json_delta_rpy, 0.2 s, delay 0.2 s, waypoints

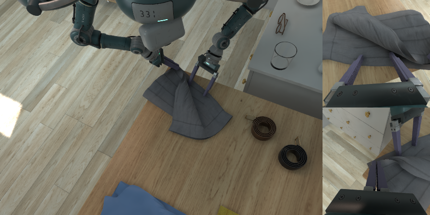R 25 45 792, -10 64 -76, 99 15 0, 3. L 127 143 767, 48 -40 -78, -64 -77 -1, 80. Camera 749 123 1744, -47 -12 -88, -6 99 -11

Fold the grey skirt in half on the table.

{"right": {"position": {"x": -6.1, "y": 1.6, "z": -14.0}, "rotation": {"roll": -0.7, "pitch": 0.1, "yaw": -2.0}, "grip": 0.00}, "left": {"position": {"x": -1.5, "y": -0.1, "z": -2.0}, "rotation": {"roll": 0.3, "pitch": 0.2, "yaw": 0.0}}}
